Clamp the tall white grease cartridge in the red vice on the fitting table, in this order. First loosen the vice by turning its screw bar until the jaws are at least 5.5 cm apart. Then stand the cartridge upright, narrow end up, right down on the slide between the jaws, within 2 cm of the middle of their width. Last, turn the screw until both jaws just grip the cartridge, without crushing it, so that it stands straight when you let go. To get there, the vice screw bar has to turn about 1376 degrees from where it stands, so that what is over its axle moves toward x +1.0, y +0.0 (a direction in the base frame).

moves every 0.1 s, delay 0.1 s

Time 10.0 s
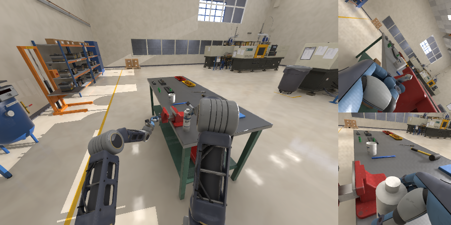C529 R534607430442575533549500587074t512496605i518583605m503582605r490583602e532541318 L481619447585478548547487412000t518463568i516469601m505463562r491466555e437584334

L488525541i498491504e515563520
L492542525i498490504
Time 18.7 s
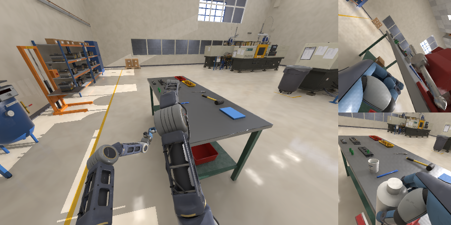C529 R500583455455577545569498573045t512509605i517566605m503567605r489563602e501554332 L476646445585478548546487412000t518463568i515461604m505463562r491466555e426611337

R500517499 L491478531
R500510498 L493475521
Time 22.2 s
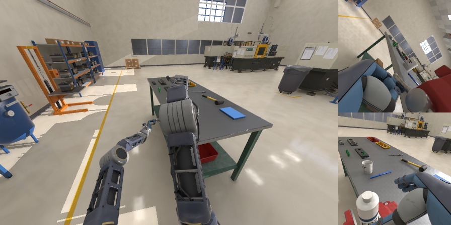C529 R512571443455577545569497573081t513490603i518590604m503590605r489590602e507544320 L473635459585478548546487412000t518463568i516466602m505463562r491466555e435613340

R508481490 L509457474i499494502e485446486
R506487493 L513470461
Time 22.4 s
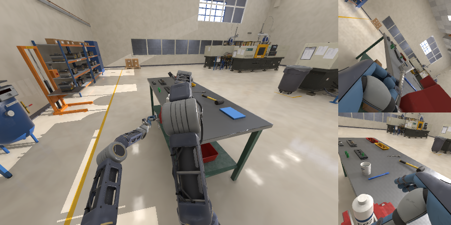C529 R515566440455577545569497573081t513490603i518590604m503590605r489590602e509542318 L474625458585478548546487412000t518463567i514457605m505463562r491466555e433605338

R503493496 L515490453
L515510452i501505499
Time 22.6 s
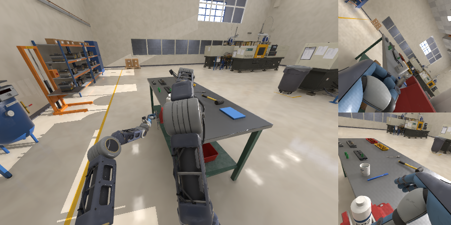C529 R516563439455577545569497573081t513490603i518590604m503590605r489590602e510541317 L476618451585478548547487412000t518463567i513452607m505463562r491466555e430593335

L514531459i501509498
L511547471i501511497
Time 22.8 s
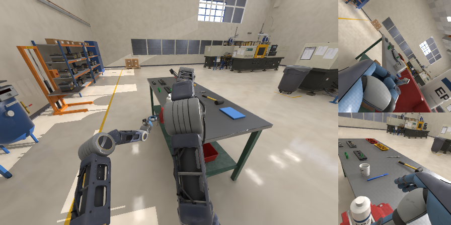C529 R516562439455577545569497573081t513490603i518590604m503590605r489590602e510541317 L479618441584477549547488413000t518463567i513449607m505463562r491466555e427586331

L505556490i501510497
L500557508i500508498
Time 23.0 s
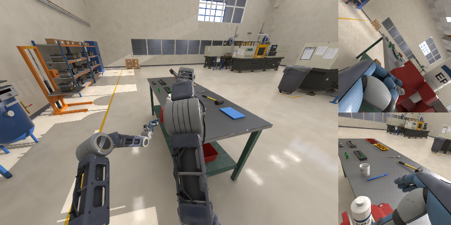C529 R516562439455577545569497573081t513490603i518590604m503590605r489590602e510541318 L481626435584477549547488413000t517463567i514454606m505463562r491466555e426588332

R501499499 L494548526i500506498
L491535539
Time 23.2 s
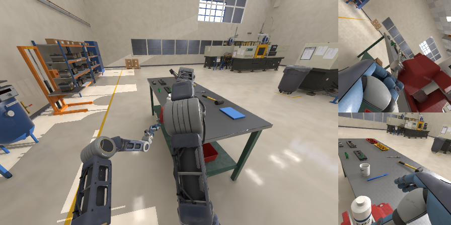C529 R516562439455577545569497573081t513490603i518590604m503590605r489590602e510541318 L481637436585477548547488413000t518463567i515462604m505463562r491466555e426596335

L489513546i499496501
L489494546i498492503
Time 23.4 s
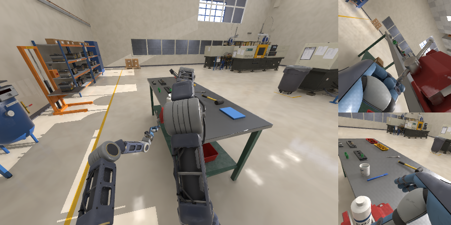C529 R516562439455577545569497573081t513490603i518590604m503590605r489590602e510541318 L479644444585477548546488412000t517464568i516468601m505463562r491466555e429606338

L491474539i498491503
L494460527i498491503
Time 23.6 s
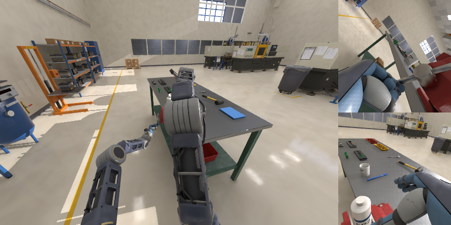C529 R516562439455577545569497573081t513490603i518590604m503590605r489590602e510541318 L476643454585478548546488412000t517464568i516467602m505463562r491466555e434613339

L498452511
L501450496i498492502
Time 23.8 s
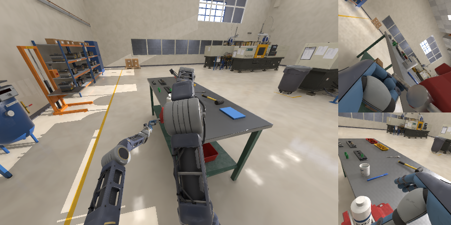C529 R516562439455577545569497573081t513490603i518590604m503590605r489590602e510541317 L475636459585478548546487412000t517464568i515464603m505463562r491466555e437613340

L508454479i499495501
R500499498 L512464465i499496501
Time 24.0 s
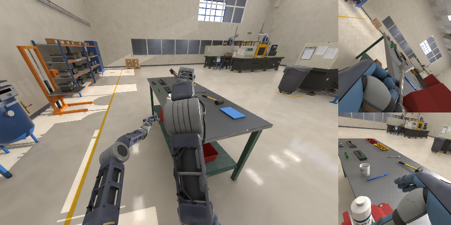C529 R516562439455577545569497573081t513490603i518590604m503590605r489590602e510541317 L475626459585478548546487412000t517463567i514459605m505463562r491466555e436606339

L514484455i499499500e487451482
L516503451
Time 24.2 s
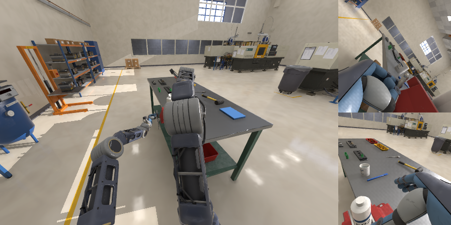C529 R516562439455577545569497573081t513490603i518590604m503590605r489590602e510541317 L477619452585478548547487413000t518463567i514454606m505463562r491466555e432594336

L515525456i500505499
L512542466i501507498
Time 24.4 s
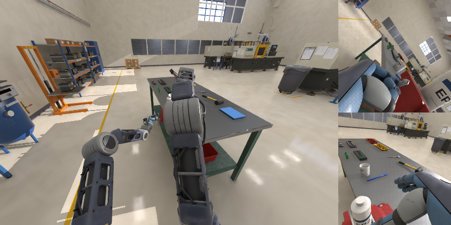C529 R516562439455577545569497573081t513490603i518590604m503590605r489590602e510541317 L480618443584478549547488413000t518463567i513452607m505463562r491466555e430585332

L507554484i501507498
L501558503i501507498
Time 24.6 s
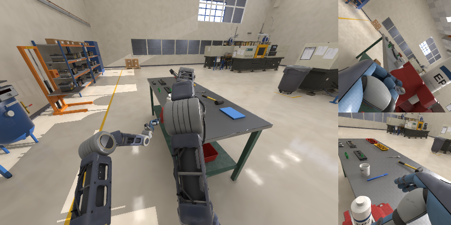C529 R516562439455577545569497573081t513490603i518590604m503590605r489590602e510541317 L482625436584477549547488413000t518463567i514454606m505463562r491466555e429586332

L496552522i500504499
L492541534
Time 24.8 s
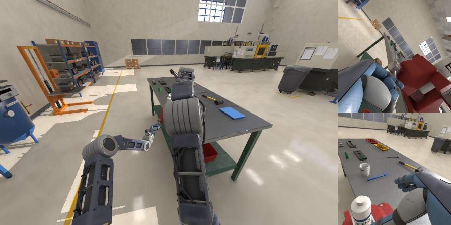C529 R516563439455577545569497573081t513490603i518590604m503590605r489590602e510541318 L482635436584477548547488413000t518463568i515461604m505463562r491466555e429594335

L492525532i499498501
L494513524i499497501
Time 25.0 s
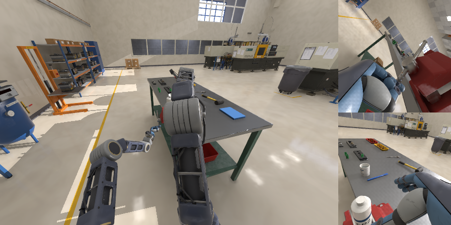C529 R516563439455577545569497573081t513490603i518590604m503590605r489590602e510541318 L481643443585477548547488412000t518463567i516467602m505463562r491466555e431604338

L497504514i499497501
Li499496501
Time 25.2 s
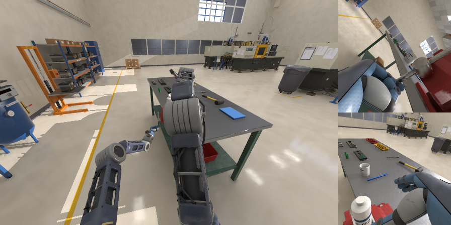C529 R516563439455577545569497573081t513490603i518590604m503590605r489590602e510541317 L479646448585478548546488412000t518463567i515465603m505463562r491466555e433610339

Li499495502
Li499495502
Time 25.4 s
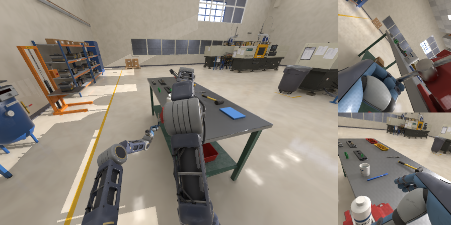C529 R516562439455577545569497573081t513490603i518590604m503590605r489590602e510541317 L479646450585478548546487412000t518463568i515464603m505463562r491466555e434611339

hold
Li499496501
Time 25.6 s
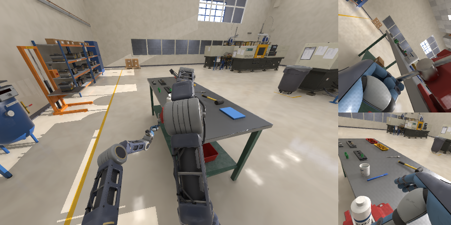C529 R516562439455577545569497573081t513490603i518590604m503590605r489590602e510541317 L479647450585478548546487412000t518463568i515462604m505463562r491466555e434611339

Li499495501
hold
